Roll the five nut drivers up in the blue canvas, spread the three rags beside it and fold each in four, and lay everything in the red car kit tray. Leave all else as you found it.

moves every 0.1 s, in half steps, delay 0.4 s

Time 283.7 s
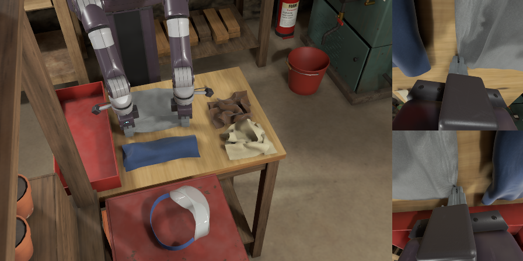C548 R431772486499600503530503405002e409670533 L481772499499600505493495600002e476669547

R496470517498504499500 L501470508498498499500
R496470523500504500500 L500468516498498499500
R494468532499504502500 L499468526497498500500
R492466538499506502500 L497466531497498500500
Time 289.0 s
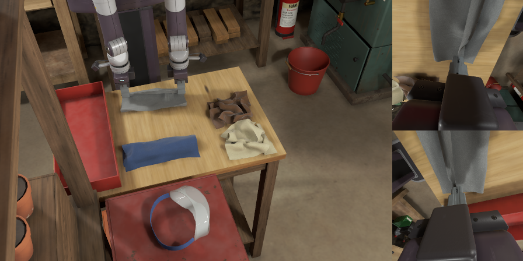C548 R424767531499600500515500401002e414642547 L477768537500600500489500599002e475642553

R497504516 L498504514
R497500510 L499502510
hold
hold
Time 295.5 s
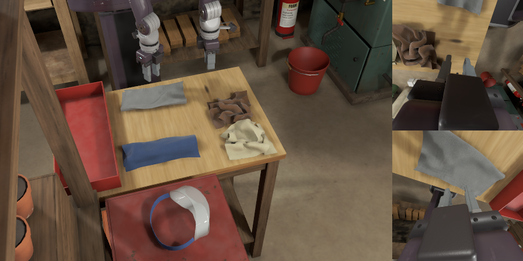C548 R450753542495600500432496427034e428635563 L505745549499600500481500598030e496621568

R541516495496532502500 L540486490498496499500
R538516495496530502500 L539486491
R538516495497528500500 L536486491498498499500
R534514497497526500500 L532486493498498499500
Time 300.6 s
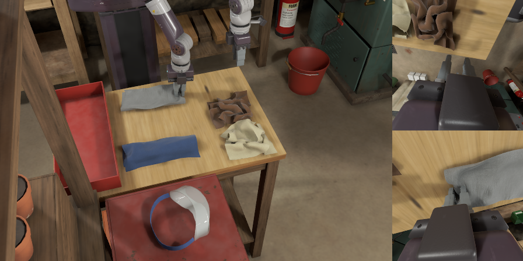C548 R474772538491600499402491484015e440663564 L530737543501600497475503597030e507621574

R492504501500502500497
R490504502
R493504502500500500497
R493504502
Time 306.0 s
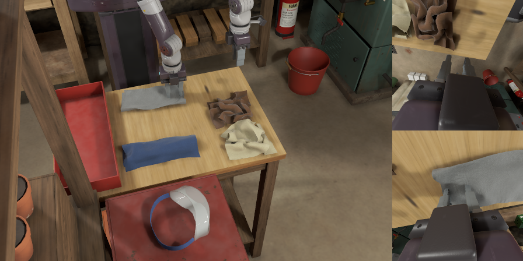C548 R470772537500600500401500483036e437658561 L530737543501600497475503597030e507621574

hold
R497506500499502502497
hold
hold
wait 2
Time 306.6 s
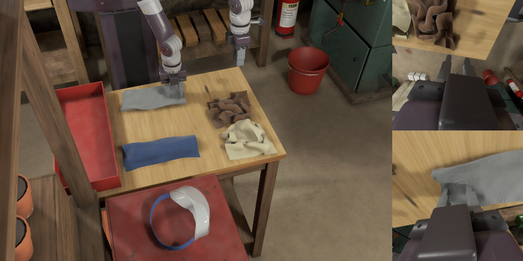C548 R470772537500600501401500483039e437658561 L530737543501600497475503597030e507621574

R495504503500500500500
R495504503501500498503
R496504502500500500503
R496504502502500501497
hold
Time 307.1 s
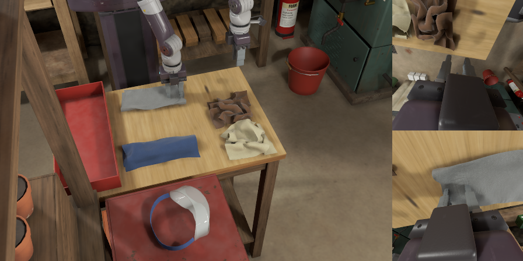C548 R470772537500600500401500484036e437658561 L530737543501600497475503597030e507621574

hold
hold
hold
hold
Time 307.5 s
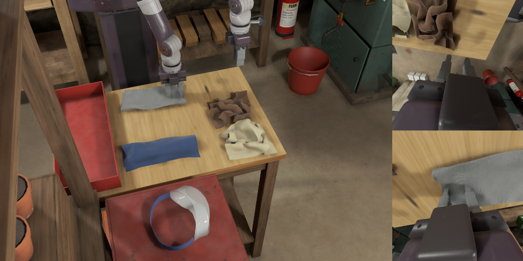C548 R470772537501600500401501484036e437658561 L530737543501600497475503597030e507621574

R496506502500500500503
hold
R496504502500500500497
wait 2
R496504502500500500500
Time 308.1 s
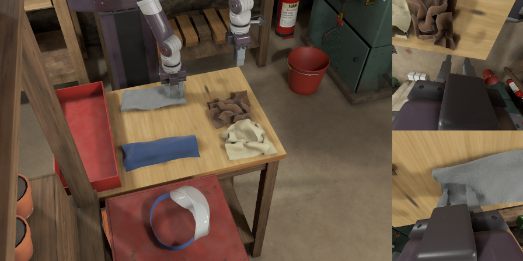C548 R470772537501600500401501484038e437658561 L530737543501600497475503597030e507621574

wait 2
R496506502500500500503
hold
R496504502
R496504502501500498500
hold
R496506502500500500497
hold
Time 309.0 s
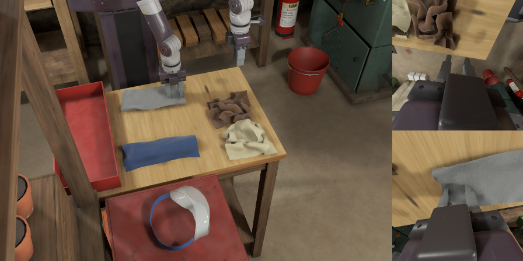C548 R470772537502600500401502484036e436658561 L530737543501600497475503597030e507621574

hold
hold
hold
R496504502
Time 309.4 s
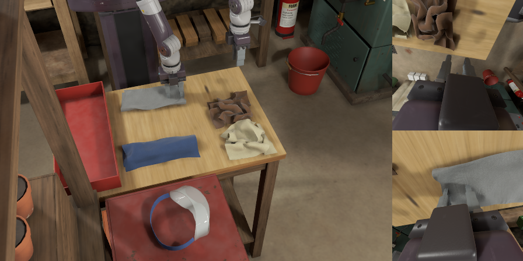C548 R470772537502600500401502484036e436658561 L530737543501600497475503597030e507621574

R496504502502500501503
hold
R496506502500500500497
hold
R496504502
hold
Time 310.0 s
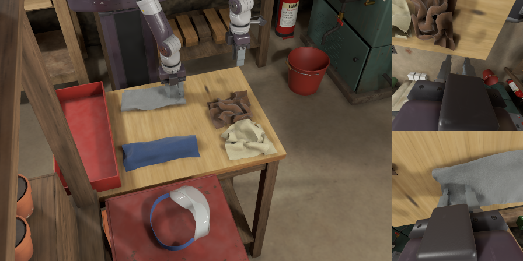C548 R470772537502600500401502484038e436658561 L530737543501600497475503597030e507621574

hold
R496504502500500500496
hold
hold
hold
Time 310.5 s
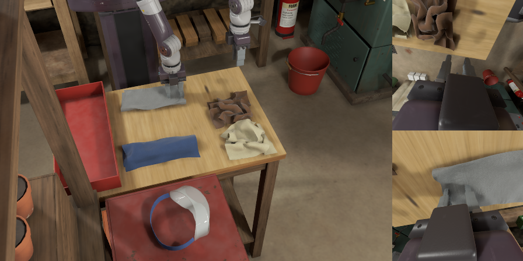C548 R470772537502600500401502484036e436658561 L530737543501600497475503597030e507621574

R496506502500500500496
hold
hold
R496504502
R496504502502500501496
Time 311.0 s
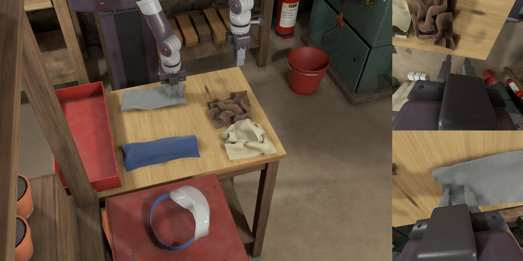C548 R470772537502600500401502484028e436658561 L530737543501600497475503597030e507621574

hold
R495506503500500500497
hold
R495504503500500500497
hold
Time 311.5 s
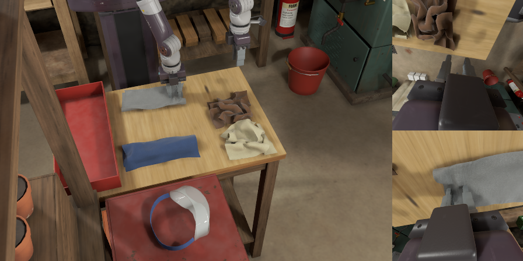C548 R470772537502600500401502483025e436658561 L530737543501600497475503597030e507621574

hold
hold
R496506502502502501496
hold
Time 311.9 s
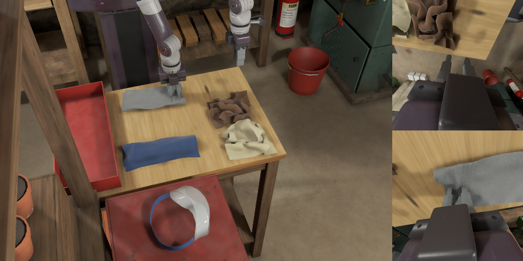C548 R470772537502600500401502483020e436658561 L530737543501600497475503597030e507621574

hold
R496504502
R496504502500500500496
hold
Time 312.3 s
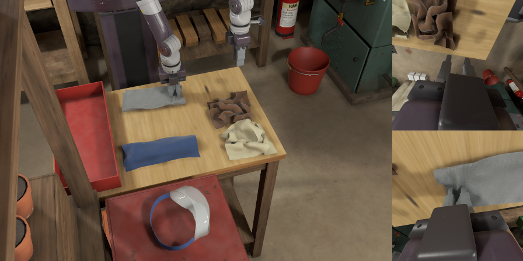C548 R470772537502600500401502484016e436658561 L530737543501600497475503597030e507621574

R495506503500500500497
hold
R495504503500500503497
hold
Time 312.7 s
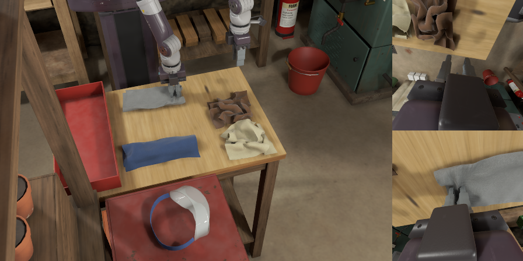C548 R470772537502600500401502484013e436658561 L530737543501600497475503597030e507621574

R496506502500500500497
hold
R496504502
hold
